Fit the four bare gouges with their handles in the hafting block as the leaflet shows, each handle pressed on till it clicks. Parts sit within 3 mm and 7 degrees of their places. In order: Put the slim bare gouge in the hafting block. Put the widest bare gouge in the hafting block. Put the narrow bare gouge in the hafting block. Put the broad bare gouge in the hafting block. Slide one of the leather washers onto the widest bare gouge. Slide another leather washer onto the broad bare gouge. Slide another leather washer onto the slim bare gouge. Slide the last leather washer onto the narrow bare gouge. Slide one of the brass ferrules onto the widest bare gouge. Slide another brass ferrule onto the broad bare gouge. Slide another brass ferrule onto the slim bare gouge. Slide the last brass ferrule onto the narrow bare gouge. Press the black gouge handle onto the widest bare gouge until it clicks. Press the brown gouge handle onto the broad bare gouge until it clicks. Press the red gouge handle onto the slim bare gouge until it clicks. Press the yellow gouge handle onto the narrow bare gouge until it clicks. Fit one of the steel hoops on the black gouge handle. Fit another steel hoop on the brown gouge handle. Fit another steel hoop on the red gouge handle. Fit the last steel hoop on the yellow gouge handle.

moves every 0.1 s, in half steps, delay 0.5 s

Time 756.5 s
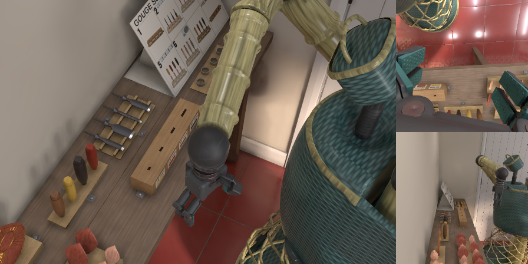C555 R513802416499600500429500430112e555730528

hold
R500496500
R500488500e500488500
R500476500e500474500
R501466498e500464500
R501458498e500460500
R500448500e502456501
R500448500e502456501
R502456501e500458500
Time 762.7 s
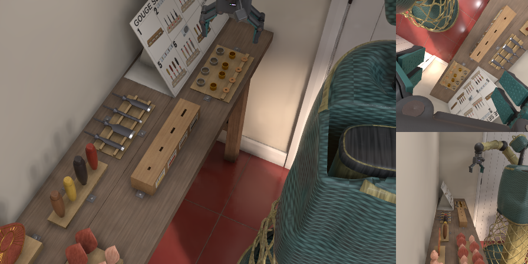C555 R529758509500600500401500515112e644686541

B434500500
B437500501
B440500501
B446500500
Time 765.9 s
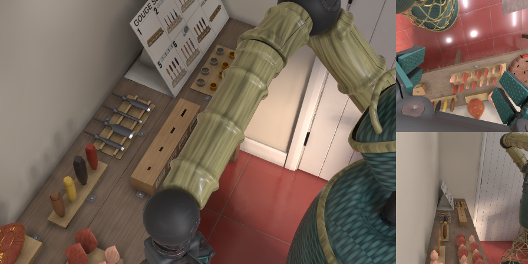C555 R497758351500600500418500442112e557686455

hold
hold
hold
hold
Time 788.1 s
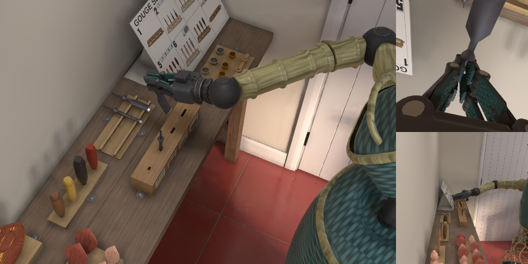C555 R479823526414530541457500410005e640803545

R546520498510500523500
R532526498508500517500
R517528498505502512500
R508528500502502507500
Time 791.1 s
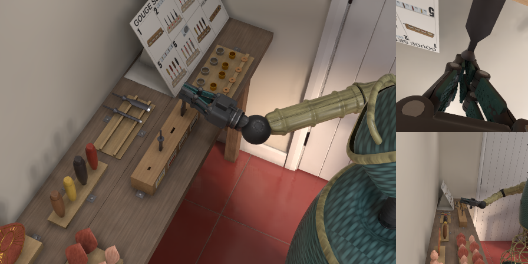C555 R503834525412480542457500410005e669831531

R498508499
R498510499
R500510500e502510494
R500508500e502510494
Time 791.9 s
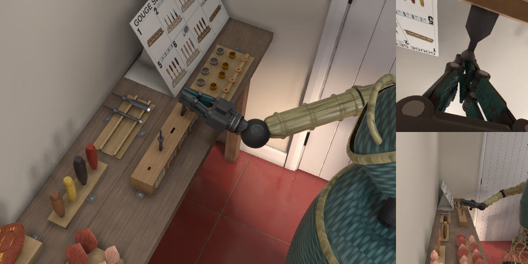C555 R503839525412480542457500410005e669832530

hold
hold
hold
hold
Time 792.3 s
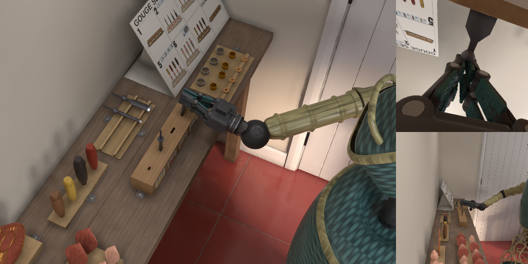C555 R503839525412479542457500410005e669834529

R499500498500500500524
hold
hold
hold
R500492500
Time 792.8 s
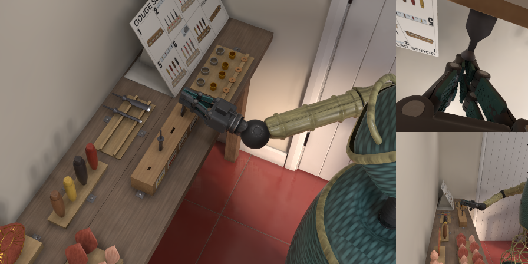C555 R503839525412479542457500410005e669833530

R500474500
R498452499
R491428494498500493500e492464521
R482422489493500486500e483454526
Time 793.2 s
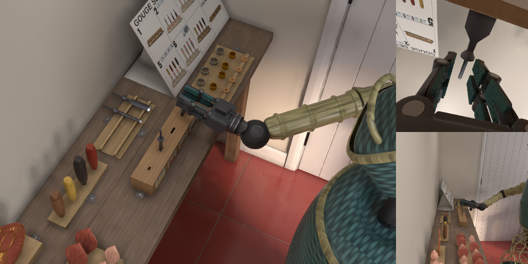C555 R503839525412479542457500410030e669833530

R468444487490500477500
R456472488485500469500
R450490495485500465500
R446498500485500465500
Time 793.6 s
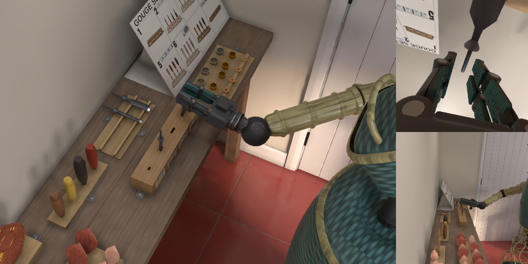C555 R503834525412479542457500410030e669831531

R445502504485500465500e431442527
R447506505483500464500e430442523
R451510506483500464500e429442518
R453518506483498464500e432444515
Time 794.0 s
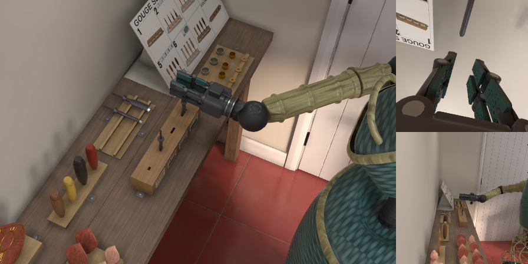C555 R496822523410497544456500410030e661819538

R455524507485498465500e431448511
R457528507485500465500e431448509
R459530508483500464500e429454504
R461534508483500464500e430462500
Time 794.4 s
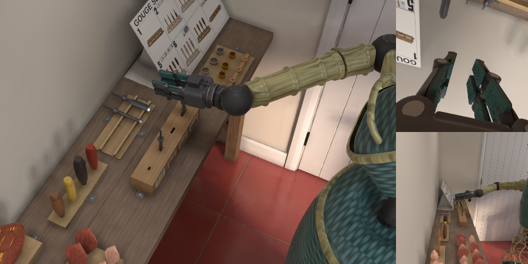C555 R485822524413525542456500410030e646807544

R463538509485500465500e425472495
R464542509485500465500
R465542507485500465500
R465542507485502465500
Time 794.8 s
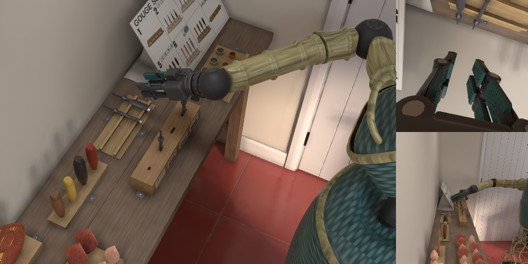C555 R474827526423551537457500410030e631796547

R465542507485502465500e420494481
R464542509485500465500e417498478
R466542510485500465500e418502474
R469536506486500467500
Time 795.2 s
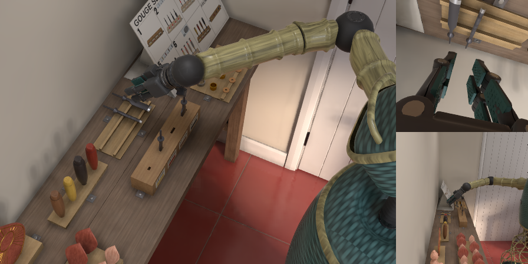C555 R466836528439574529457500410030e616789546

R472528503488500474500
R481524503493500481500
R491512502
R498502499501500498500
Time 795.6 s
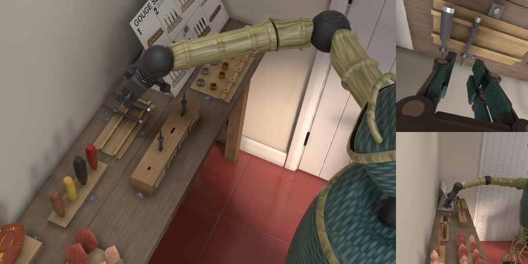C555 R458845530461590519456500410030e598787542

hold
hold
R483508508
R469516517
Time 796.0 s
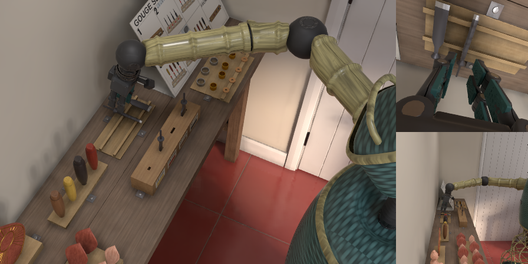C555 R453852531481598510456500410030e583788536

R456526519
R453532521
R465536515
R481534509
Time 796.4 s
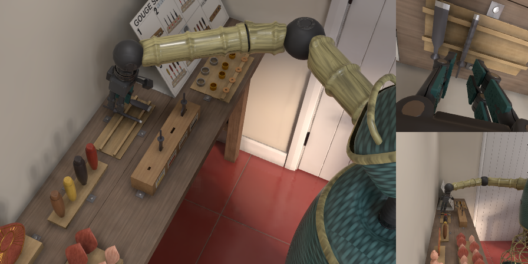C555 R452853531481598510456501410030e582788536

R491532504
R498528501e499520496
R498516499
hold
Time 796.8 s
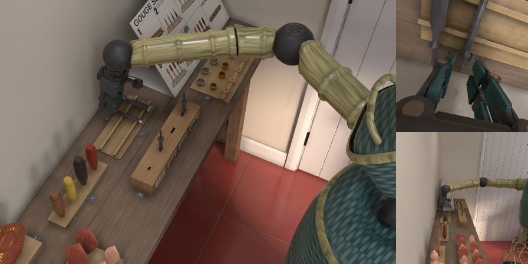C555 R444858535482598509457501410030e574790532

hold
R501500498500500500470
hold
hold
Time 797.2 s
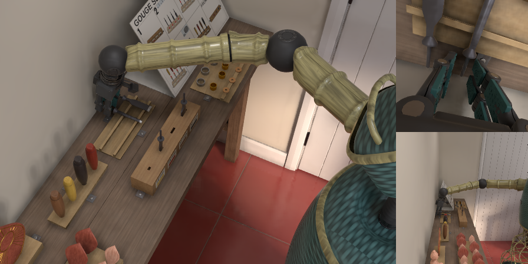C555 R441865537482598510456501410030e571794529

hold
hold
hold
hold
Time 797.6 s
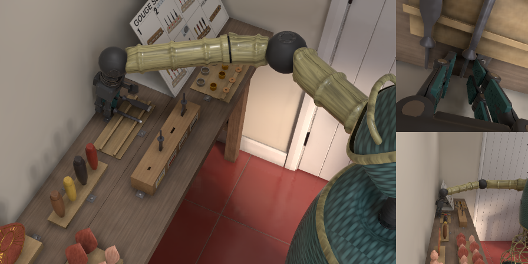C555 R441866537482598510456501410029e571794529

hold
R503476497501500502500
R505454491503500505500
R515440475507500514500
R524436457512500526500e564478538
R528438448515500531500e573484538
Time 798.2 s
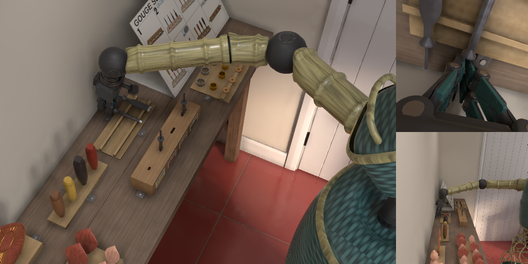C555 R441866537482598510456501410004e571795529

R529442446514500533500e570492531
R529444444514500533500e567492528
R529444444514498533500e556498521
R529446444514498533500
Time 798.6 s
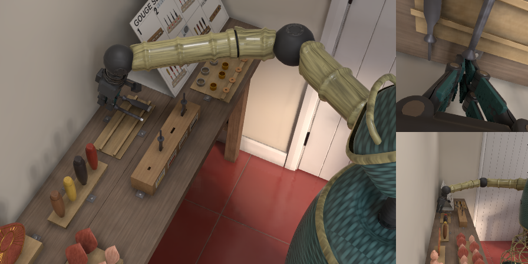C555 R443856533473595514456501410004e576790532

R529442444514500535500
R530448442514500533500e537514510
R529446444516500533500e531522506
R529446444516500533500e528524505
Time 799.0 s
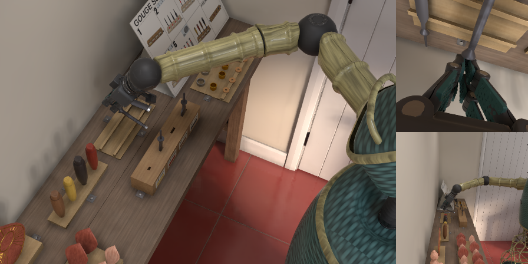C555 R448844522453585524456501410004e591787540

R529446444515500535500e520526501
R529452446516500533500e516532500
R528460448516500533500e513538497
R530470450515500535500e512546495
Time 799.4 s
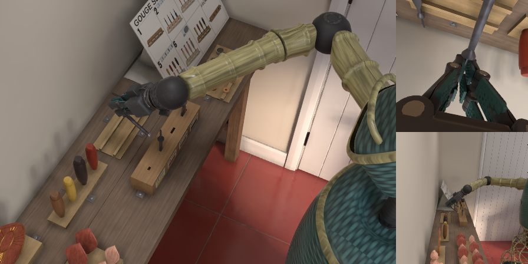C555 R456830508432565533456500410004e601789543

R531480452517500536500e510550492
R533490455517502536500e509558490
R533500455516502533500e508566486
R532512457516500533500e511572482
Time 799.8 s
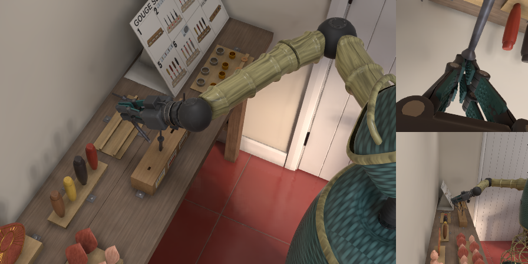C555 R462819496418541540457500410004e607794544

R534518459516500533500e511572480
R530524466515500531500e511566480
R524528471512500526500e509556482
R516530479510502517500e506544485
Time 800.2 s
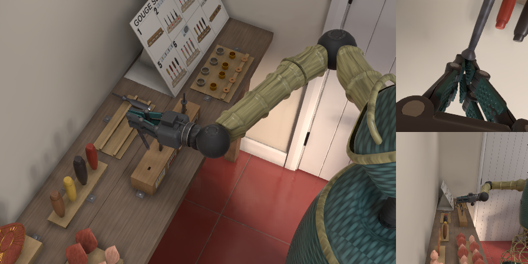C555 R470815485411514543457500410004e609804542

R509530488506502510500e504534486
R504530493503500505500
R503528497501500502500
R500516500
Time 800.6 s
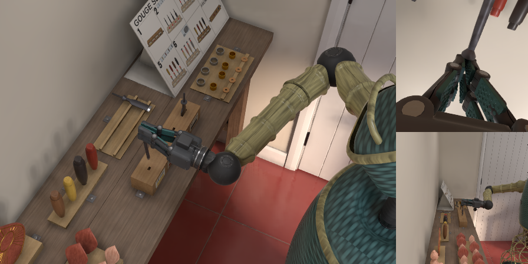C555 R477818476410488542457500410004e612818538

hold
hold
hold
hold
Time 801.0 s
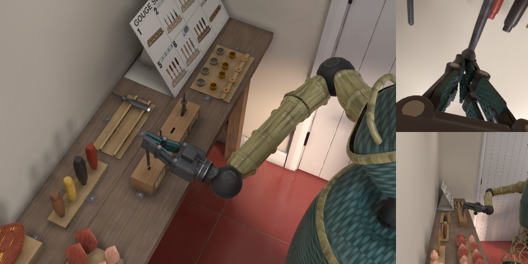C555 R479824474412480542457500410004e613826536

R498502499
R498506499
R501510498
R501510498
R500510500
R498510499
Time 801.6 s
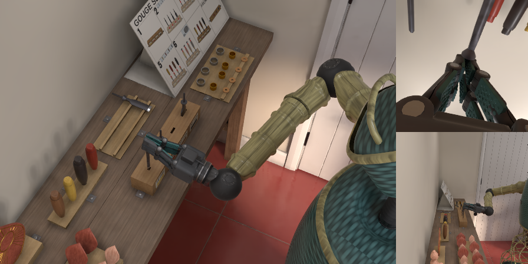C555 R479826474412480542457500410004e613827535

R500510500
R501510498
R500510500
R498510499
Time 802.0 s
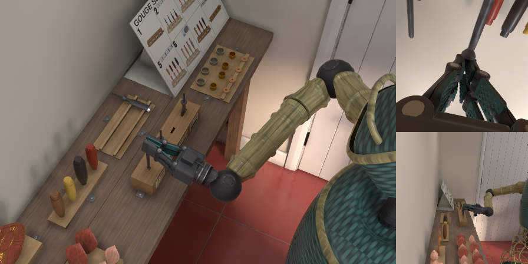C555 R479828474412480542457500410004e613828535

R498510499e503512495
R501508498
R501508498499500502500
R500510500
